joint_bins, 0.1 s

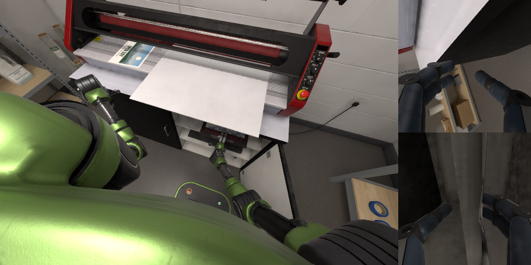R joints -38 8 52 -52 -34 76, 588 3 589, 100 -2 -9, 9 0 100, 40, tips 0 -27 146, 12 30 147, -12 30 147. L joints 56 24 99 1 -111 -4, 444 736 884, 49 62 -61, -38 -48 -79, 30, tips 0 24 145, 12 -23 147, -12 -23 147. Torso joints 506. Camera 93 25 1493, 44 16 -88, 34 -94 0

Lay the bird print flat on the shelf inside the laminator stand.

129 131 124 127 130 128 49 128 128 128 128 128 128 128 128 128 128 128 128 128 128 128 59 128 128 128 128 128 128 128 128 128 128
